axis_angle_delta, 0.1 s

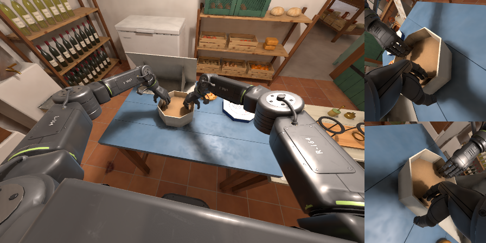R 609 43 76, 11 -20 -97, 2 98 -20, 49, tips 13 8 104, 17 69 105, 3 71 105, -11 71 102, -24 74 92. L 609 234 77, 11 22 -97, 0 98 22, 49, tips 12 -8 105, 18 -69 106, 4 -70 105, -11 -71 103, -23 -73 92. Base. Camera 127 15 599, 58 11 -81, 18 -98 0

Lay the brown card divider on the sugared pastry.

right position: 0.0 0.8 1.5; rotation: -0.23 0.97 -0.01 0.5; gripper: 6.1; thumb: 0.0 -0.6 0.0; index: 0.0 0.8 0.0; middle: 0.0 0.7 0.0; ring: 0.0 0.5 0.0; little: 0.0 0.3 -0.1
left position: -0.1 -0.7 1.5; gripper: 6.2; thumb: 0.0 0.6 0.0; index: 0.0 -0.8 0.0; middle: 0.0 -0.7 0.0; ring: 0.0 -0.5 0.0; little: 0.0 -0.4 -0.1
base: 0.0 0.0 0.0
